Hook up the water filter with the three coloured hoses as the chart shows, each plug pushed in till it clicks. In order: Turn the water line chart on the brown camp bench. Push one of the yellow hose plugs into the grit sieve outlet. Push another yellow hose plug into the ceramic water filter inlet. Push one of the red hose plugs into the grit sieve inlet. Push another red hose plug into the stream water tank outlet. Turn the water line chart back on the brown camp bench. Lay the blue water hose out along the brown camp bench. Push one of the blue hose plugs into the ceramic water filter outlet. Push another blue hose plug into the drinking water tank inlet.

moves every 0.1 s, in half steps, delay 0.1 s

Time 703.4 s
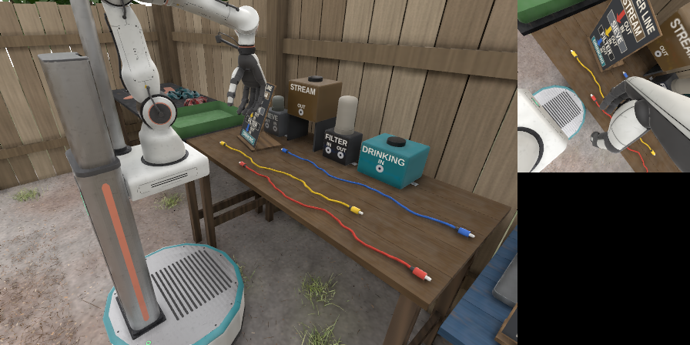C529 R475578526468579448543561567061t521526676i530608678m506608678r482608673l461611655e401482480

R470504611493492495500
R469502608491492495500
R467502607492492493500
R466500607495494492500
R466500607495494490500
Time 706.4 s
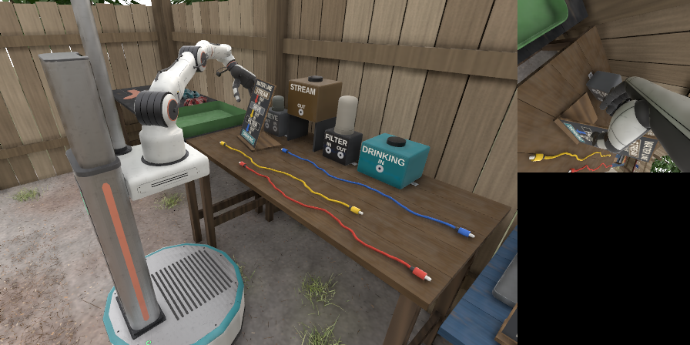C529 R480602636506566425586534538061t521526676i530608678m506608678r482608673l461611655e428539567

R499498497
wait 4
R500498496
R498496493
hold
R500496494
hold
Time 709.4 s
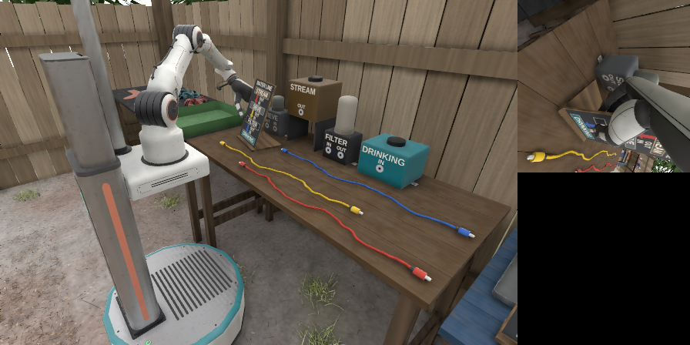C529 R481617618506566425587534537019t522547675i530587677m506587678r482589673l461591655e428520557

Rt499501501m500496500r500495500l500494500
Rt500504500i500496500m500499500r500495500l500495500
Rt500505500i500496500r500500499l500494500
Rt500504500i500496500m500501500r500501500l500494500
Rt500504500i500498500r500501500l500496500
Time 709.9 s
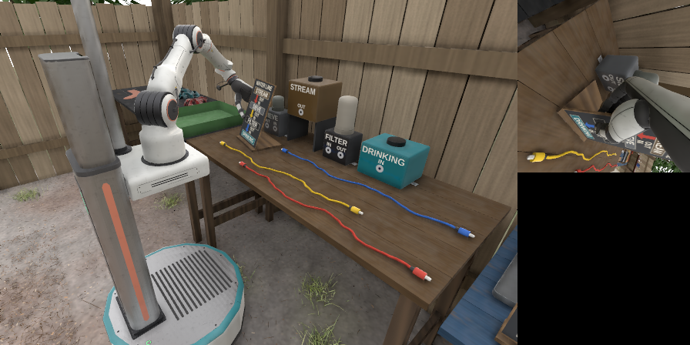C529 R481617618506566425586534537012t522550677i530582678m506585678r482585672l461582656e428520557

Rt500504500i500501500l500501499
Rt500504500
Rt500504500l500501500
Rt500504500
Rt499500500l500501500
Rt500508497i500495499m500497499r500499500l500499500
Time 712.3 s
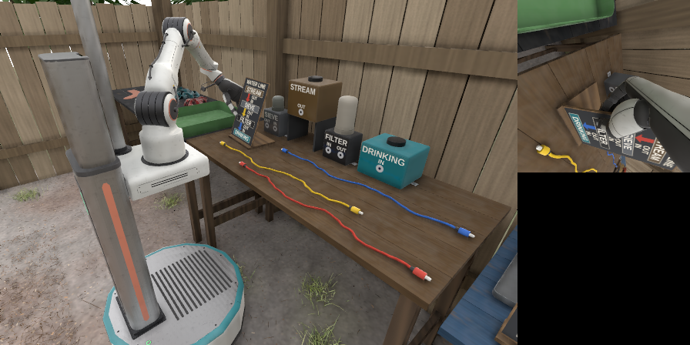C529 R467617623529566431570534562000t522561675i529582678m506582677r482582672l461581655e418511552

R456496503500476500500
R461496500500478500500t501520492i500483494m500495499r500499500l500499500
R470498499500482500500
R479496498500488500500
R488498498499494502500
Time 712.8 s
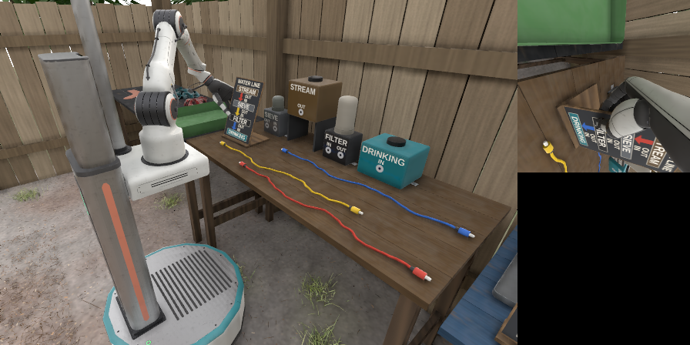C529 R458617624543566439556534576000t523560675i531582678m506581677r482581672l461580655e412506548

hold
hold
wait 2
Rt499521492r500499500
R503496499
hold
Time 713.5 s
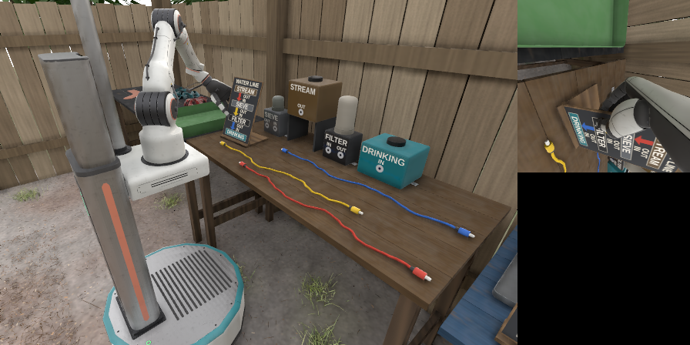C529 R457617625543566439555534576000t523560676i531582678m506581677r482580672l461580655e412506548

hold
hold
R493496502500496500500t501532485i498476490m501493496r500497499
R485496505500492500500t501535483i498474489m501492496
R473494509500486500500t501537482i497473488m501491496l500498500
R463494512500480500500r501497499
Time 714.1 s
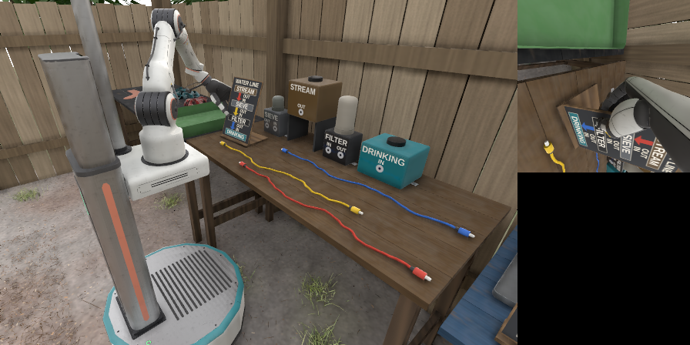C529 R455617626546566441552534578000t523561675i532582678m506581677r482579671l461579655e411506547

R457492511500476500500i497472488
R456492509500472500500t502536482l500501500
R455492504500470500500
R457494501500470500500
R459494495502470501500l500499499
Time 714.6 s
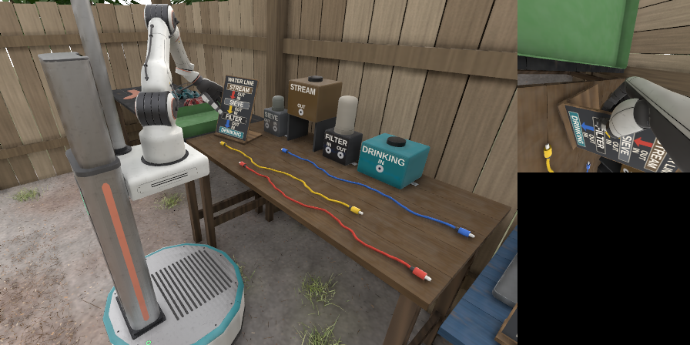C529 R444616629559566454531535589000t522561675i527583678m506581677r483579672l461579655e406501542

R460496491502470501500
R465496485500472500500
R467496479500472500500
R469496475500472500500
R470496473500472500500
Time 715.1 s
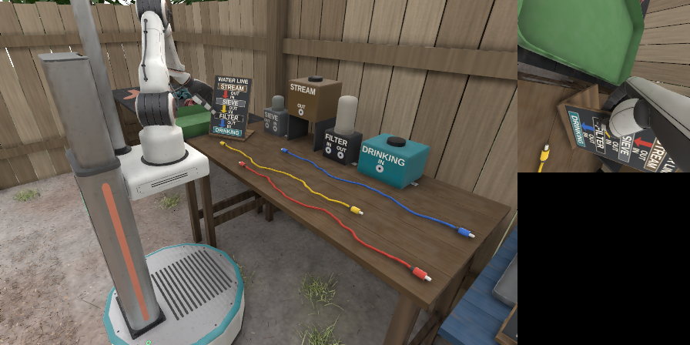C529 R435616627569566472505534594000t522561675i527583678m506581677r483579672l461579654e404494532

R471498474500474500500
R474498477500476500500
R481496482500482500500
R486496486500488500500t501535483i501471488
R493498491500494500500
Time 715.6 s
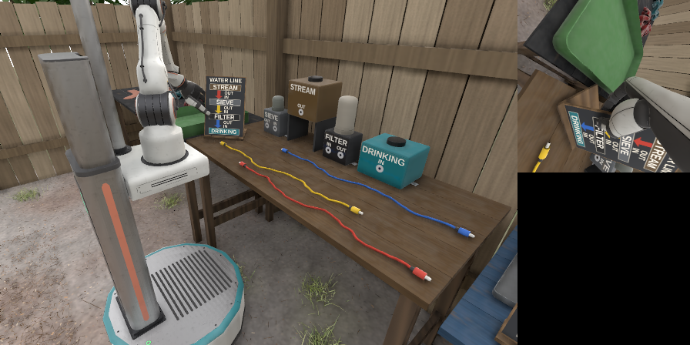C529 R429616622574566488485534593000t522561675i527583678m506581677r483579672l461579654e404490524

hold
hold
hold
hold
hold
R503498499
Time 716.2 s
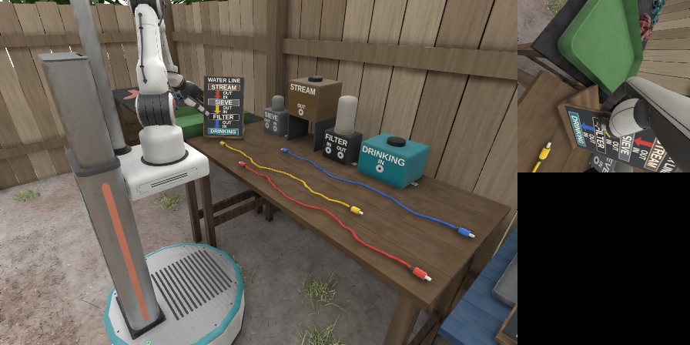C529 R428616622574567489483534592000t521561675i527582678m506581677r483579672l461579654e404490523

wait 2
R501496498
hold
R501496498501498498500
R498498493501496498500
R494498487501492498500
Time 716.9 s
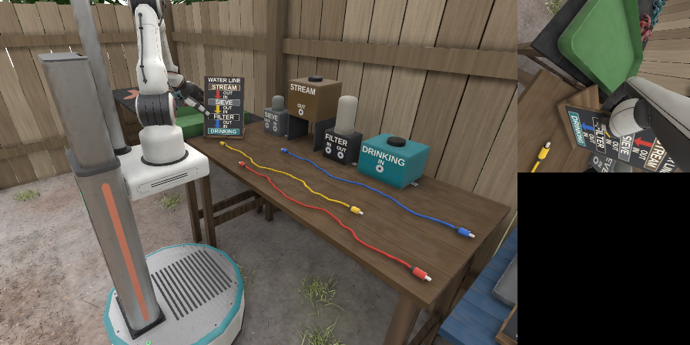C529 R428616622574566490482534592000t521561675i527582678m506581677r483579672l461579654e404489523

R488496480501486498500
R486496475500480500500
R484496470500476500500
R482496468500474500500
R483496466500474500500
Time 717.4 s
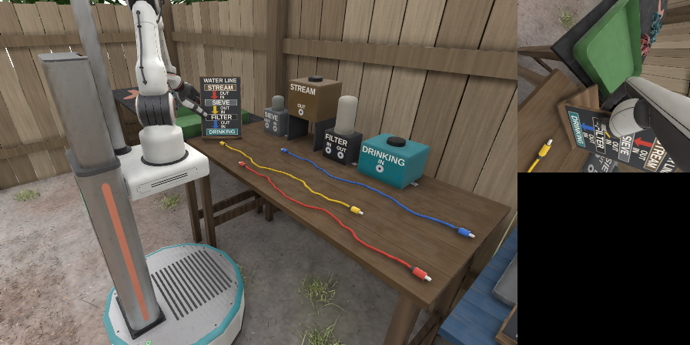C529 R424616616575566504465534587000t521561675i527582678m506581677r483579672l461579654e405486514

R483498466501474498500
R485498466500474500500
R485500466500474500500
R488500470500478500500
R491502473500482500500t500534483i501471487m500490495r500498499
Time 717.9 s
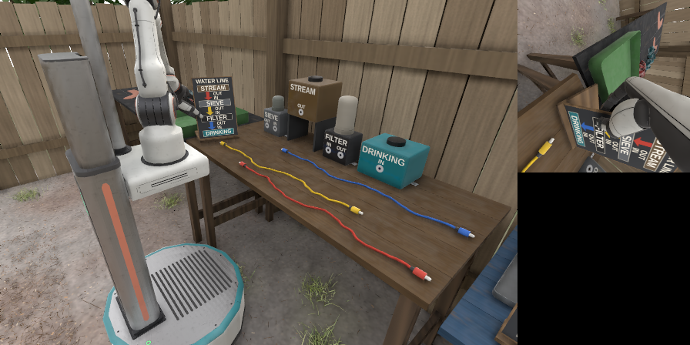C529 R420616608572566522445534576000t521561675i527582678m506581677r483579672l461579654e408483502

R495504481500486500500
R496508488500492500500t499526488i500478491m500493496
R497506497500502500500t499509496i498492497m500498499r500499500
R498502499500514500500t499500500i498501500m500501501r500501500l500501500
R500502500499518502500t499500500i499502500m500502500r500502500l500502500
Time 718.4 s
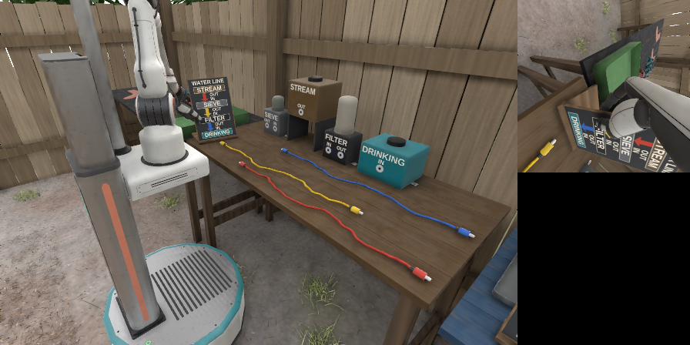C529 R419617606571566524443534575002t522559676i528583678m506581677r483579672l461579654e408482501

R500502500499518502500i499501500
R501500498498512499500t500501500i499501500m500501500r500501500l500502500
R501498498500508500500t501497499i499504500m501504500r500504500l500504500
Rt501485500i501509500m500512501r500512501l500511500
Rt500478500i502513500m500516501r500515501l498516501
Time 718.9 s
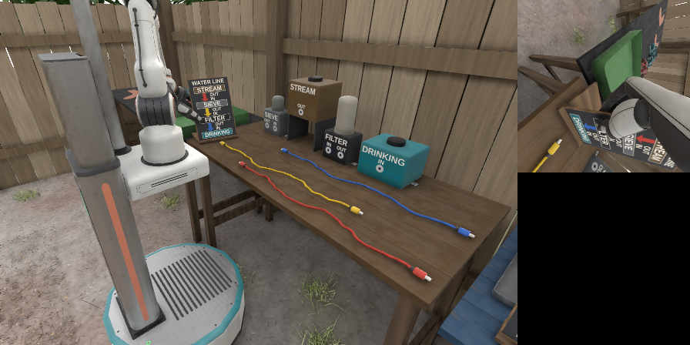C529 R419617606573567516451534580014t522553676i527589678m507588677r483586672l461586654e406483504

Rt500478501i502516500m499517501r500518501l498519501
Rt500482501i501516500m500516500r500515500l500517501
Ri501510500m500510500r500511500l501512500
Rt500494500i501503500m500503500r500504500
Rm500498500r500501500
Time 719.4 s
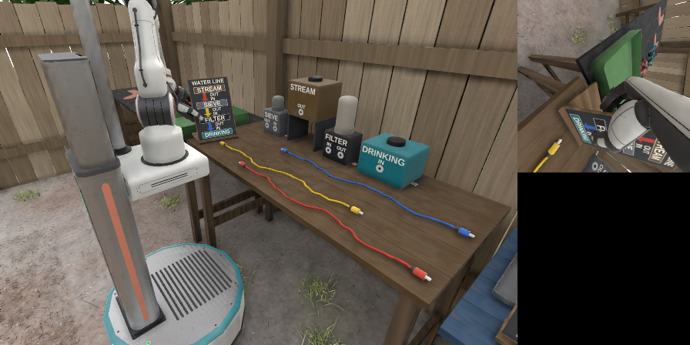C529 R419617606573567516451534580061t521527677i530608678m506609678r483608673l461610655e406483504

B499500500
B490500500
B475500500
B460500500
R496496494501500498500 B452501500
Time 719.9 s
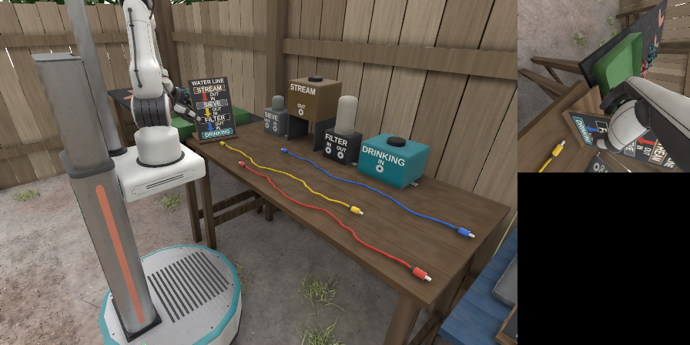C529 R411618600573567516451534580060t521526677i530608678m506607678r482608673l461610655e399483498

B453501500
B461501500
B476500501
hold
hold
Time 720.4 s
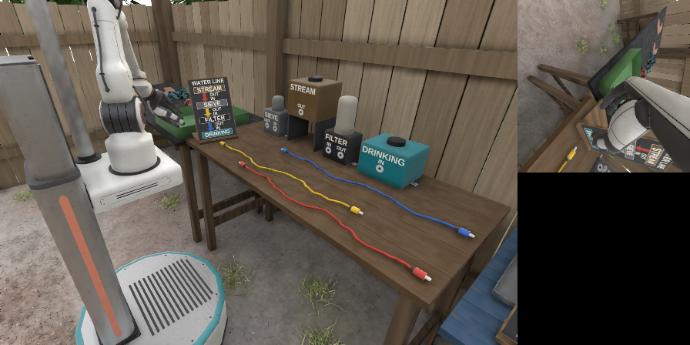C529 R397617589573566516451534580060t521526677i530608678m506607678r483608673l461610655e385483487

hold
hold
hold
hold
hold
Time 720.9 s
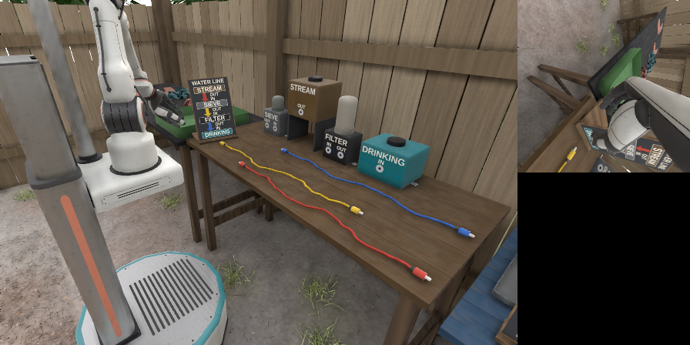C529 R398617590573566516451534580060t521526677i530608678m506607678r482608673l461610655e386483488

hold
Rt500497501i499504501m500497498
Rt499486502i497516502m500477486r500488496l501495499
Rt500472501i495529500m501464464r501462474l505471491
Rt500468498i493530497m502463444r503453446l510447463
Rt501474496i495522496m503481449r503469432l507455439
Rt500486497m501494475r502489459l502482448
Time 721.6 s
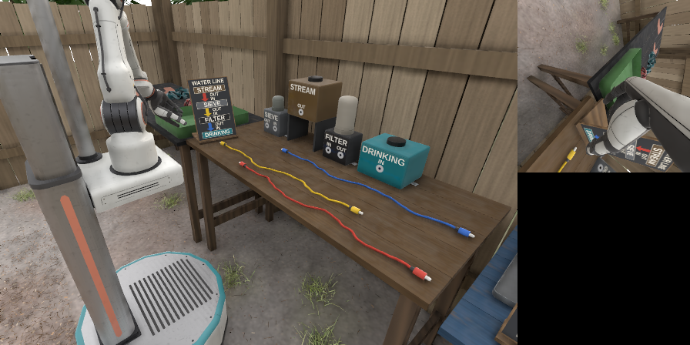C529 R398617589573566516451534580088t521493677i523642678m508564626r485560627l469562628e386483488

Rm501498491l500499472
Rt500499500m500500494r500500497
R501498498t500507502i499499501r500501494l501501496
R503484493502504501500t500513502i499493502
R505468482502510501500t500515501i500489501
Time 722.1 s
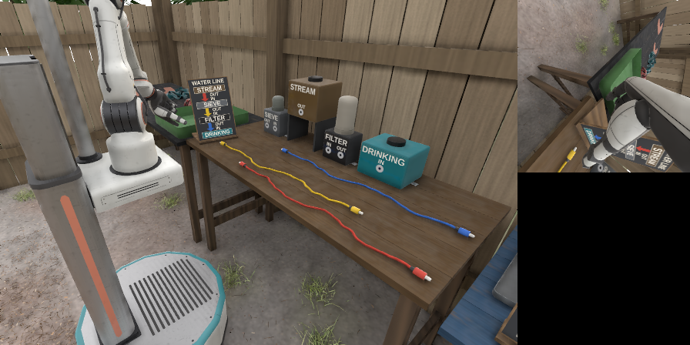C529 R398617589573566516452534580093t521488676i521644678m509562605r486557595l470555585e386483487

R508462467502520505500t500511500i500492500
R513470456502526507500t500509499i500492499
R521478450501532509500t500511500i500490500
R529488451502536511500t500512500i500490500
R538494457502536511500t500512500i500489500
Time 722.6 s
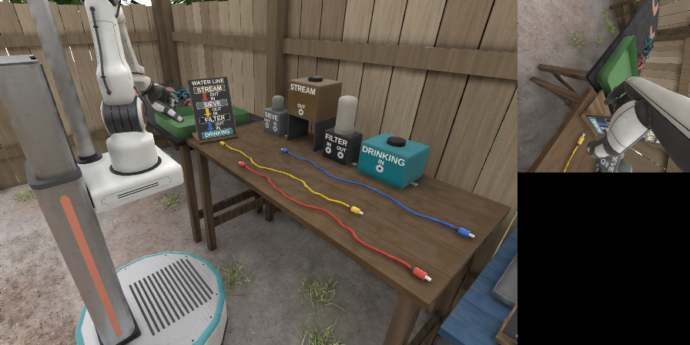C529 R401610579571571502468530590064t521509677i521627678m509562605r486557594l470556585e389481475

R542498463501534513500t500509499i500490499
R548502471505534515500t500508495i500490497
R555504478507532516500t500509488i500488487
R560506484509532516500t501509483i502487479
R560508489508530518500t500503491i502489484
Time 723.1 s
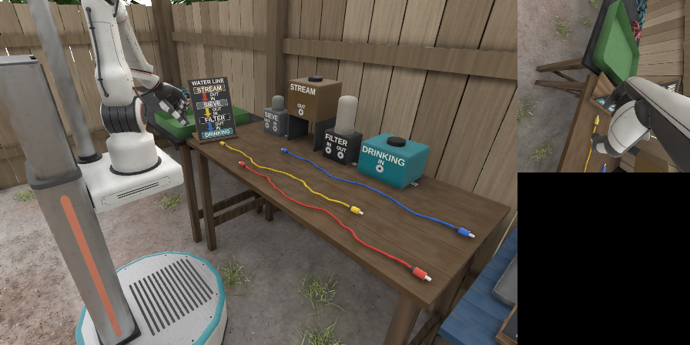C529 R413611570557581485494523597036t522527668i522606668m509562605r486557594l470556585e390481470

R559510493510528519500t501504491i502490493
R562512496512528518500t502509494i501497499
R558514499514528518500t502510495i501496500
R556514500516528519500t500503500i501495498m500500499r500500499l500500499
R551514502516526519500t499495500i499499500m500500501l500499500
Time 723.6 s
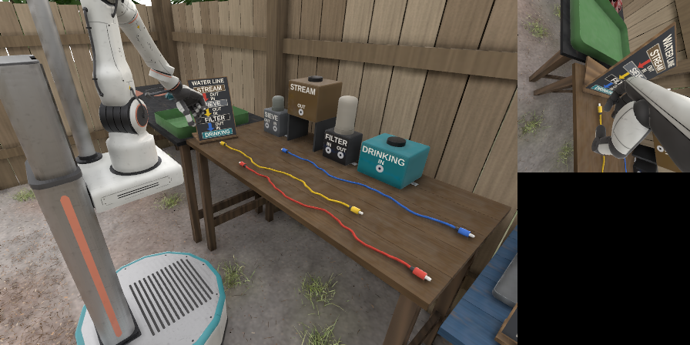C529 R428615569536591481518514597019t524538655i525595657m509562605r486557594l470556585e390481472

R548516503516524519500t500499499i499500500m500500501
R545518506518522520500t501504498i500497499m500500501l501500500
R541518505519522522500t501514496i502488496m500500496r500501497l501501497
R534518507519522522500t500502500i500499500m500501500r500500501l501500500
R531518510517522522500t500499502i499504502m500500501l500500501
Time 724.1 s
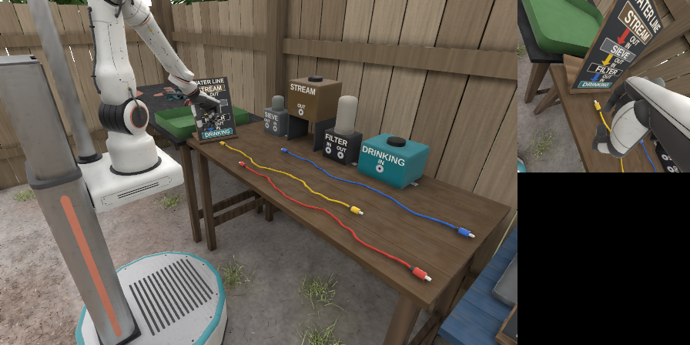C529 R438621571512599490538505592009t524544653i525587654m509562603r486557592l470556583e394482479

R528516511517520522500t500496502r500500502
R525514512519520522500
R525514512521520523500i500501500
R525514512521520523500
R523514513521520523500
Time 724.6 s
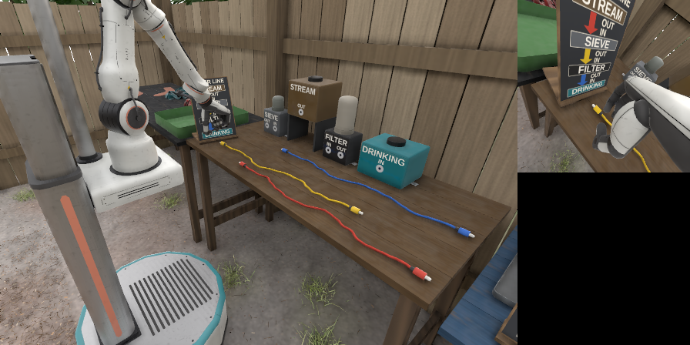C529 R444627576489599507555500584016t524540655i524593657m509562605r486557594l470556585e402484487

R521516512519518522500
R521518512519518522500
R521520512521520523500
R520522510520520521500
R519526507519518518500
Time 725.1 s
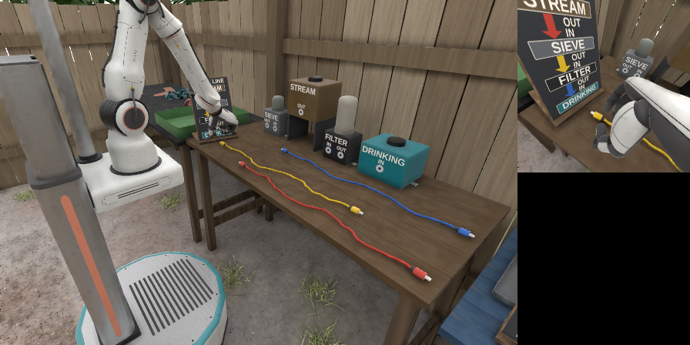C529 R448632581471591529569500572017t524540655i524593657m509562605r486557594l470556585e413488496

R514528503514512514500
R510528502510508508500
R504518500
R501508498502502501500
hold
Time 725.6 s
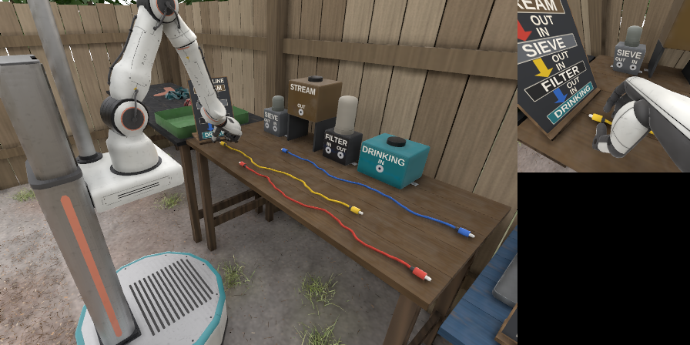C529 R451638583465585539575500566017t524540655i524593657m509562605r486557594l470556585e421493501

R498500499
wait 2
R501498498
hold
R499504502
R498516516
